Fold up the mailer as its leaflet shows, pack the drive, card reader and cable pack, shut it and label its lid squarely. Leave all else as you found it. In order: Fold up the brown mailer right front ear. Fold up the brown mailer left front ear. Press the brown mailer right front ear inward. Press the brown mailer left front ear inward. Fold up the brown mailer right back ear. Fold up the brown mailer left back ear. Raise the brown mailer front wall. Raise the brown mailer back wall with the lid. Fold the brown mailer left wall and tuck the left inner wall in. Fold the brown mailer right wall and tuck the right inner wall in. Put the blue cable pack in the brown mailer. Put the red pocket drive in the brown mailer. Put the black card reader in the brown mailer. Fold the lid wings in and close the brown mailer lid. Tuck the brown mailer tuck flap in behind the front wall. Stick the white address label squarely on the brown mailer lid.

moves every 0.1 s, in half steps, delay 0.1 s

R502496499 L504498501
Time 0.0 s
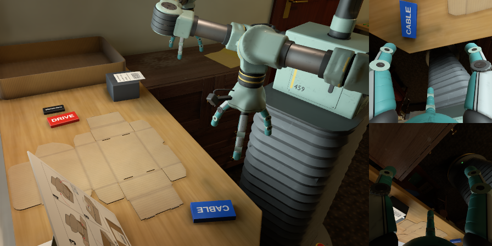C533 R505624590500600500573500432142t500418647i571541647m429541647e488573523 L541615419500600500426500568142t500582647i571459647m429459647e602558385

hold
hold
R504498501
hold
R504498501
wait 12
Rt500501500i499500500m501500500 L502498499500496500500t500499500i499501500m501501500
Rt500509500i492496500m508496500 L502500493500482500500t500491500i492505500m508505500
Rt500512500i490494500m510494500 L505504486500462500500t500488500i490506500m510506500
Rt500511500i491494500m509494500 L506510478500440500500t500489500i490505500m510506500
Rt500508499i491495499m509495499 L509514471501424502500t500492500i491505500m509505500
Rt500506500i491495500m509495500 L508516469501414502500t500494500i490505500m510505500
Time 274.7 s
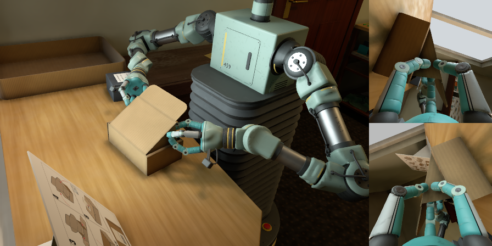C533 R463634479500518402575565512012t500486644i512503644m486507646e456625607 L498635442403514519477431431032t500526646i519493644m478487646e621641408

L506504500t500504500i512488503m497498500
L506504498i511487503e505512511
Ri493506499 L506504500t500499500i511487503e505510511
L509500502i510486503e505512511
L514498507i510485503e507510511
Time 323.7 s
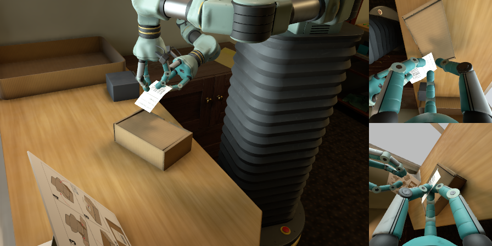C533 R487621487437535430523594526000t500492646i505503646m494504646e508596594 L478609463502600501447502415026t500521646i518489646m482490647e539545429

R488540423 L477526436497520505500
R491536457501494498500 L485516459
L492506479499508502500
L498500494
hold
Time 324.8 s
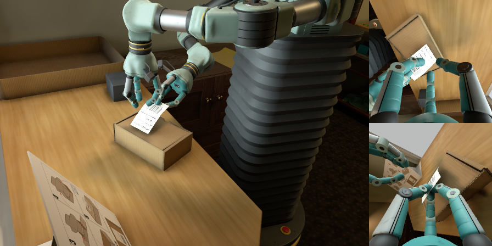C533 R485627474443538427524593529000t500492646i505503646m494504646e508595585 L473613453500600500438500421027t500522647i519489646m482489647e540547429

L502496506
hold
hold
hold
R501510504 L493506514
R501524504500502500500 L486518524
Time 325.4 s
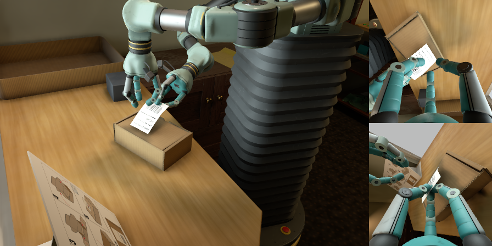C533 R485627474443538427524593529000t500492646i505503646m494504646e508595586 L473613453500600500438500421027t500522647i519489646m482489647e539547429

R501536504 L489538528
R503536503 L498552525
R503534503 L507562519
R503530503 L510564516
R502524501 L512564513
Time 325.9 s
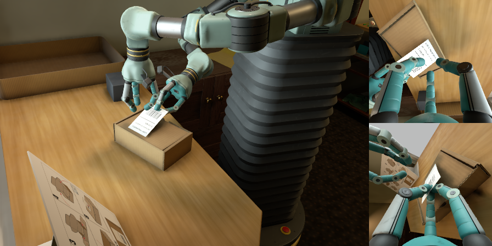C533 R485634474442538428524593529000t500492646i505503646m494504646e510599585 L472622457500600500438500421027t500522647i519489646m481489647e537553433

R502518501 L511562511
R502512501 L508558508
R502510501 L506552507
L505544505
L503534503
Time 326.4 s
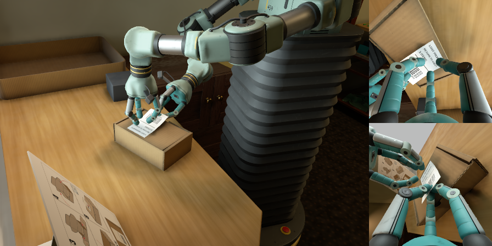C533 R485638474442538428524593529000t500492646i505503646m494504646e512600585 L473634459500600500438500421027t500522647i519489646m481489647e538560434

L503528503
L503522503
L502516501
L502512501
hold
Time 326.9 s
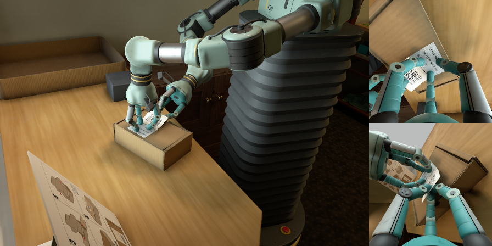C533 R485638474442538428524593529000t500492646i505503646m495504646e512600585 L473639459500600500438500421027t500521646i519489646m482489646e538563435

Lt500501500m498500500
L504510501
Lm497500501
L504510501500498500500t500502501
Li501499501
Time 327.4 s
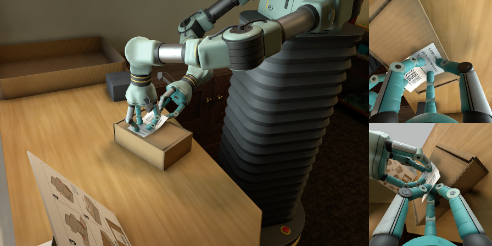C533 R485638474442538428524593529000t500492646i505503646m494504646e512600585 L473639459500600500438500421026t500521646i519490646m482489646e537563436

hold
Lt500503502i501499502m497500502
Rt500512493i485491489m514492490 Lm496500502
Rt500504498i495497497m505497497
Rt500499500i501500500m499500500 Li501498502m496499502
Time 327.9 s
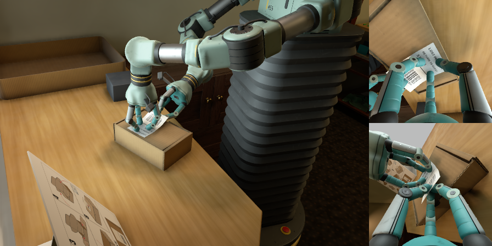C533 R485638474442538428524593529000t500492646i505504646m494504646e512600585 L473639459500600500439500421026t500521646i519490646m482490646e538563436

Rt500498500i502501500m498501500 Lt500504501
Rt500497500i503501500m497501500
Rt500496499i504502499m497501499 Lt500504502
Rt500495500i507503500m495502500 Lt500504502i502498501m496498501
Ri508503500m494502500
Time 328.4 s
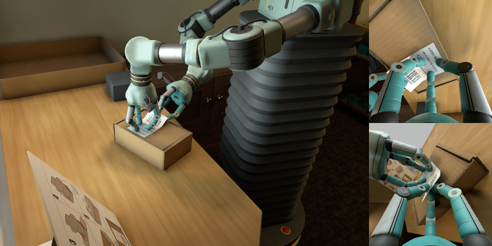C533 R485638474442538428524593529007t500487646i508506646m491506646e512600585 L473639459500600500439500421026t500521646i518490647m481490647e537563436

R499498504i508503500m494502501 Lt500505502
Ri508502501m495501501 Li502498501m497498501
Ri508501501
R498498507m500500501
Ri507501502m502500500 Lt500506502i503498501
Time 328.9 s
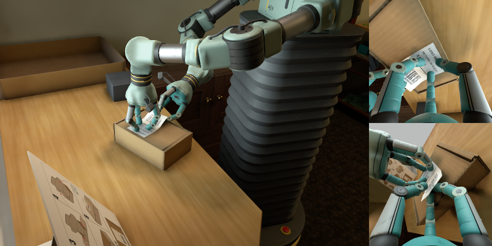C533 R486638474442538427524593529015t500485647i512508645m485508647e512600585 L473639459499600500439500421027t500521646i518489647m480489647e537563436

R498496507i506501502 Lm498498501
Ri503501502
R503492505i501500501m501499500 Lt500507502m499498500
R508490508i497499500
R515486517i495499499 Lm500498500
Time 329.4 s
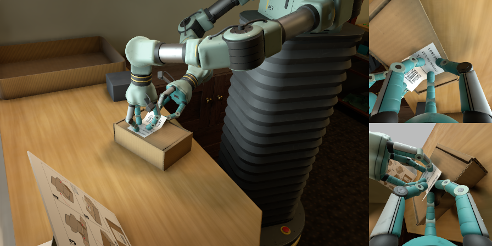C533 R485637475442538428524593529017t500485647i518508647m487508647e511600586 L473639459499600500439499421029t500521646i519489647m479488647e537563436

R521486525i495499499
R528482536
R529478546 L504508501t500507503m501500501
R507476556 L504500501
R476474564 L506490500
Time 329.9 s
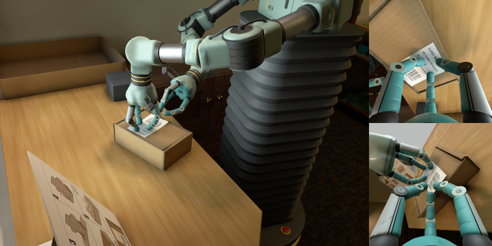C533 R490634481442538428524593529014t500485647i513507647m487507647e512600593 L473639459499600500439499421029t500522646i519489647m480488647e537563436

R442472576 L507480504m501500500
R418468588 L511470510i499501499
R408466599 L523464525t500499499m501501499
R407464601 L533464539t500495498i498501499
R416466595 L545476552
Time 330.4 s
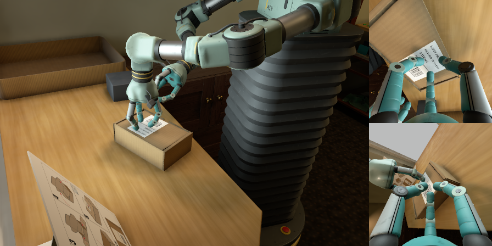C533 R476629497442538428524593529014t500485647i513507647m487507647e507590610 L474635461500600500439500421032t500527648i520488647m481488647e539560433

R427472582 L548492557t500496499
R450480555 L543510551
L533524537
L520530522
L511528510
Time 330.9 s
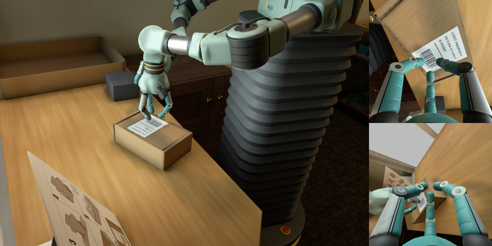C533 R465625509442538428524593529014t500485647i513507647m487507647e505583619 L482636471500600500439500421028t500522647i519489646m481489647e540562432

L505524505
L504520501
L502514501
L502506501
L504496501
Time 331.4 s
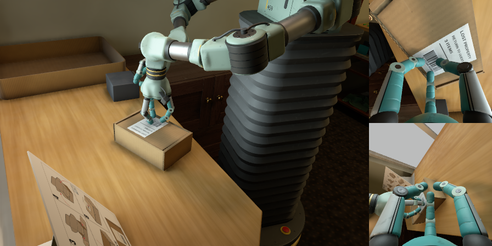C533 R465625509442538428524593529014t500485647i513507647m487507647e505583619 L482640471500600500439500421028t500521646i519489646m481489647e540564433

L504486501
L504484501
hold
hold
hold
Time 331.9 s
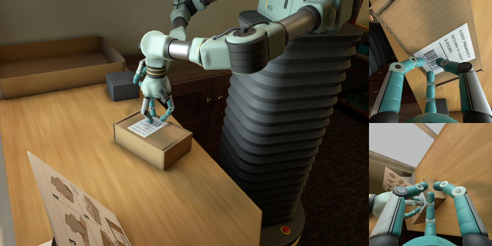C533 R465625509442538428524593529014t500485647i513507647m487507647e505583619 L483638471500600500439500421028t500522647i519489646m481489647e540563432

hold
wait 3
R502498499 L502498499
hold
hold
Rt500496500i503502500m496502500 L503466497t500504500i503498500m496498500
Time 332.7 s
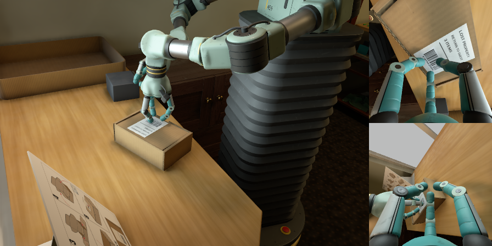C533 R465625509442538428524593529014t500485647i513507647m487507647e505583619 L483638471500600500439500421028t500522647i519489646m481489647e540563432

Rt500487500i511506500m489506500 L512436493t500513500i511494500m489494500
Rt500480500i518510500m482510500 L542424470501502504500t500520500i518490500m482490500
Rt500475500i523513500m478513500 L579434446503504505500t500525500i523487500m478487500
Rt500476500i522513500m478513500 L610456423506506507500t500527500i524486500m476486500
L625472411506508509500i518490500m482490500
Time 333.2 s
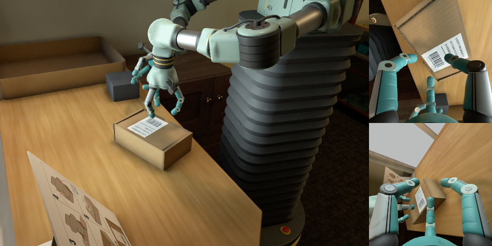C533 R464625510442538428524593529065t500458647i535520647m465520647e505583619 L492627465497600501437499422080t500549647i541476647m459476647e548557421

L632484407506508509500
L634488406506506509500
L633488409506506507500
L632488411506506507500
L619490419506506507500
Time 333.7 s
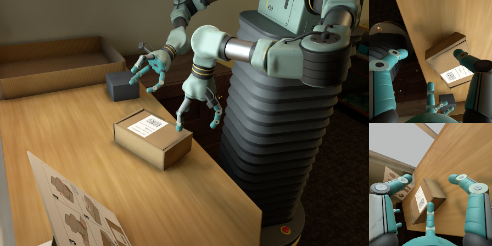C533 R465625509442538428524593529083t500450647i543525646m457525647e505583619 L517625446491599506434499425103t500560647i552470647m448470647e578555401

L602490431506506507500
L569492455
hold
R501498502 L515496494
hold
